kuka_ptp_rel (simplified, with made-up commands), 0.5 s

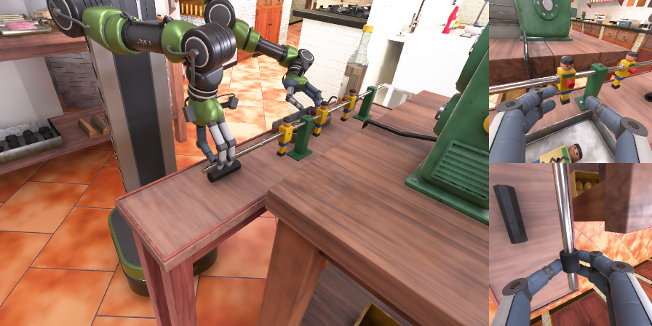R joints -26 19 75 4 -108 18, 560 4 117, 42 7 -91, 89 15 42, 16, tips 0 -18 143, 12 17 146, -12 13 145. L joints 64 1 70 64 -112 -15, 425 417 114, 91 -24 -35, -26 -97 0, 43, tips 0 31 145, 12 -29 147, -12 -29 147. Torso joints 830. Base. Camera 983 -237 466, -65 48 -58, 55 83 6

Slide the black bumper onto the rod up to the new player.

R: PTP_REL {A1 -7.85, A2 5.04, A3 -7.55, A4 1.88, A5 3.25, A6 7.86}
R: GRIP(1.0)
R: SET_thumb({thumb_x 0.0, thumb_y 1.1, thumb_z -0.8})
L: PTP_REL {A1 0.04, A2 0.03, A3 -0.05, A4 -0.01, A5 -0.04, A6 -0.03}
L: GRIP(43.3)
